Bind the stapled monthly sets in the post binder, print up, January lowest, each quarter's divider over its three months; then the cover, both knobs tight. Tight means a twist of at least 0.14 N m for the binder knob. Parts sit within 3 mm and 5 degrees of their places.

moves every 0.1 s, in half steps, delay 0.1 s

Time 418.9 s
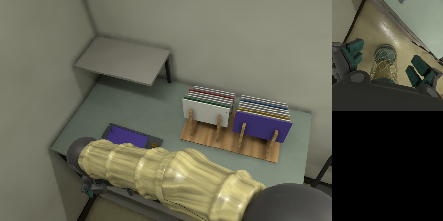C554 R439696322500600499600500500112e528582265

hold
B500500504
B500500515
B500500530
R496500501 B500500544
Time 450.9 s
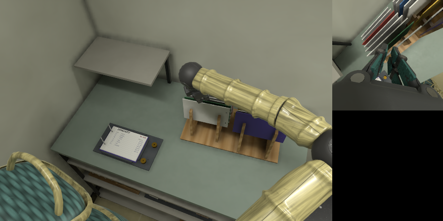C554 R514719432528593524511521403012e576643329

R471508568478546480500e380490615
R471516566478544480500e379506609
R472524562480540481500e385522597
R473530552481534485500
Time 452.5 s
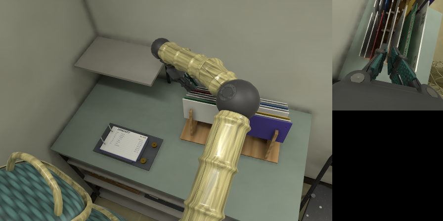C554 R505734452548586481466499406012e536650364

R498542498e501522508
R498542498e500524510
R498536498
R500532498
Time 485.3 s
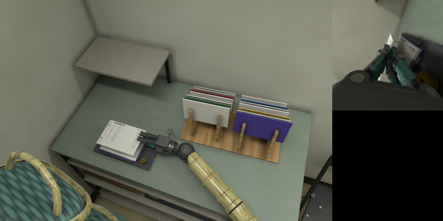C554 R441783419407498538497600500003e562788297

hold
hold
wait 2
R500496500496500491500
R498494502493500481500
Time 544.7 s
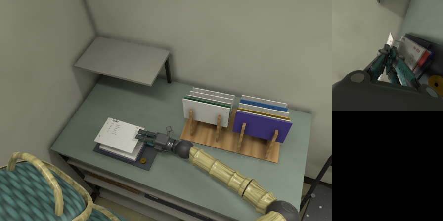C554 R441778419407498537497600500003e578760313

R502506500
R500508500
R498510500
R500512500
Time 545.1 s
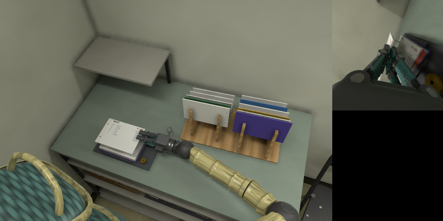C554 R441779419407497537497600500003e578761313

R500514500500500498500
R500516500499502494500
R498518500497500492500
R498522498496500491500
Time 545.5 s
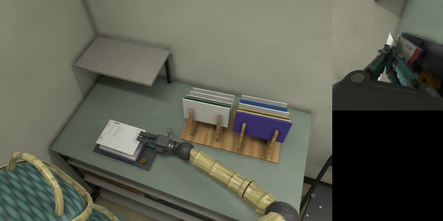C554 R441783419407500537500600499003e578760313

R498524498496500487500
R498516500496500491500
R498512500497500494500
hold
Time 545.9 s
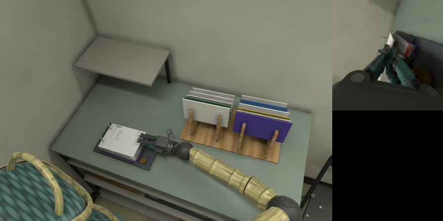C554 R440787419408508538507600496003e579755317

hold
R500498500500500502510
R500498500500500502506
hold
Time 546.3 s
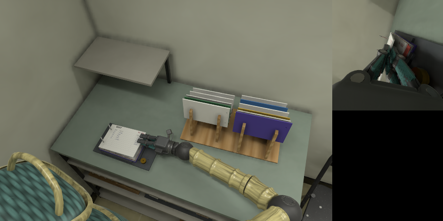C554 R440787419408508538507600496012e580755317

hold
R500500500500500498500
R511498494496500491500
R527496489492500479500
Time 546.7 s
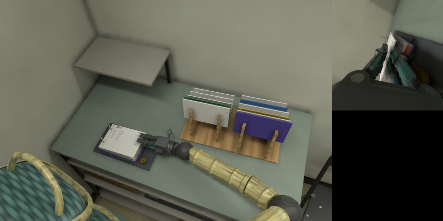C554 R441787418408511537510599495012e581752318

R538488487490500475500e542378529
R544478482490500475500e539370524
R558460471492498487500
R575438462495498505500
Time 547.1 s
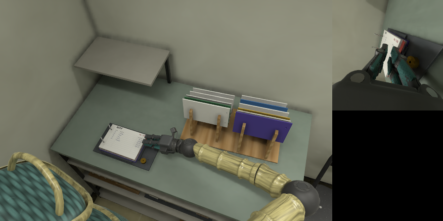C554 R451782414411527536525596488012e590728319

R589438452495498515500
R596448446493496519500
R600456446493498519500
R602458443491500518500
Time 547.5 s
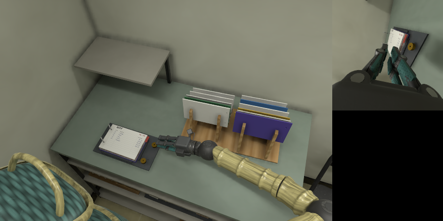C554 R472770403408518535513598484012e602725296

R602458443488500512500
R602458445487502508500
R602454447484504503500e533440399
R601450450481506495500e527428402
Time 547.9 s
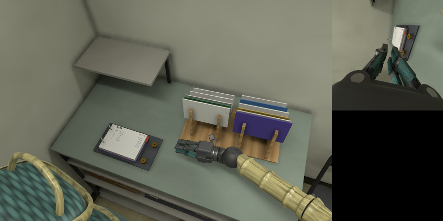C554 R498760389408517536507596472012e610715273

R586448458479506487500e520428415
R570452469479508483500e512434431
R561456477478508481500e510436439
R554458484480510481500e504436457
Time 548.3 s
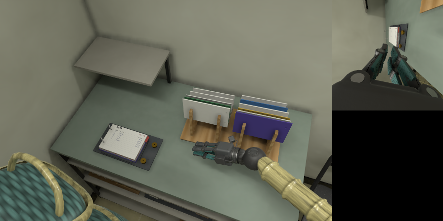C554 R512751382413532537515590458012e613700257

R545460490480510479500e501438469
R539460493480510477500
R534462498480512477500
R529460503479514475500
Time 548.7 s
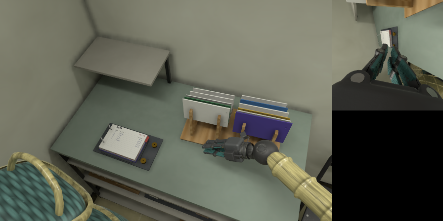C554 R521742380423551538524579444012e613687251

R524460510479514473500
R518458519476518470500
R511456530476522466500
R503456540475526464500
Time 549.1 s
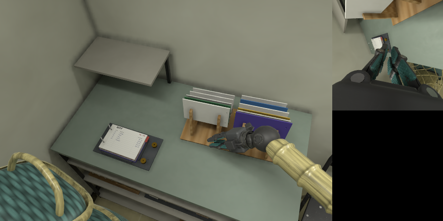C554 R526733384442572537530562427012e611670256

R493458550475530464500e461380590
R484462558477532463500e447374605
R476468561480530465500e432374611
R472470560480530467500e421380614
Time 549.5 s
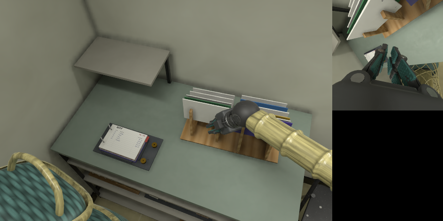C554 R523725397475591532524538410012e601644277

R470474558482530469500e410390613
R467476557482530469500e400398611
R465480557482528469500e390410613
R461482558483528471500e385424610
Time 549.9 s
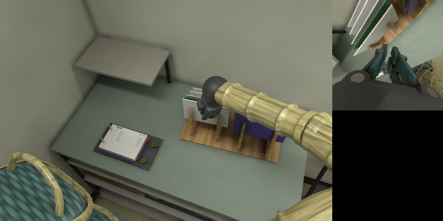C554 R517720408500597523511523403012e580622301

R461482558485530470500e379436607
R461484556482530469500e372450604
R459484556482530469500e368464603
R457488556482532469500e364480603
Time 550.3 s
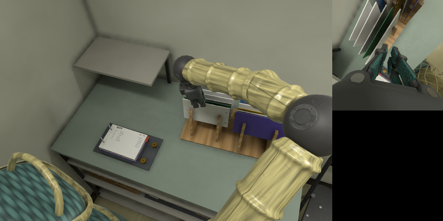C554 R509717420525596506492509401012e553611324

R457490556482532467500e363494599
R460496550485528470500e376508589
R465502541488524476500e399518573
R475510529491518481500
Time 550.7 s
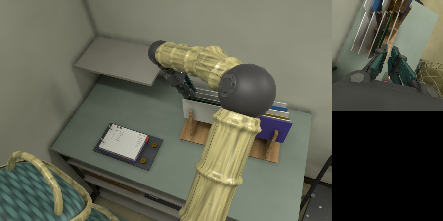C554 R500716431545588487471500404012e527612344

R483516519494512489500
R493512507497506494500
R498502502
hold
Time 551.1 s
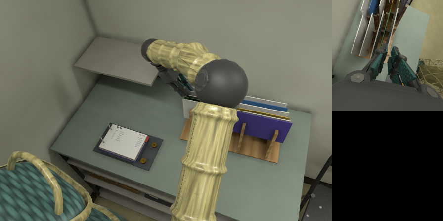C554 R498718434549585481465499406012e520615349

hold
hold
hold
hold
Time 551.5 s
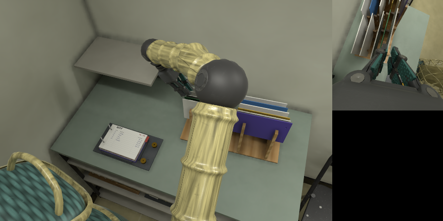C554 R498718434549585481466499406012e520615349

R500500498
R502500498
hold
hold
hold
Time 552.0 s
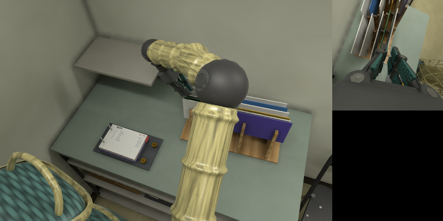C554 R498718434549585481466499406012e520615349

R502522498
R501544496e504518513
R502552498e503524518
R500552500e501524518
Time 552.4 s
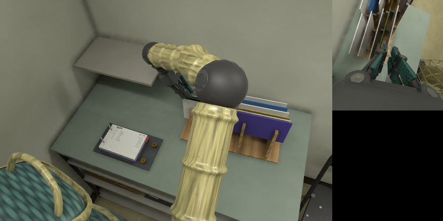C554 R499724433549585481466499406012e521618351

R498550498e499522516
R498542498e499520514
R500526498e499512508
Re500504502
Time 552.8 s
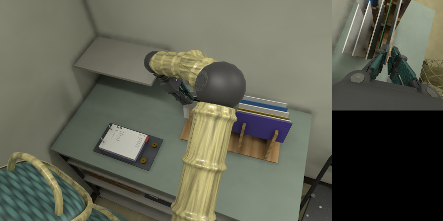C554 R499734433549585481465499406012e521622354

hold
hold
hold
hold
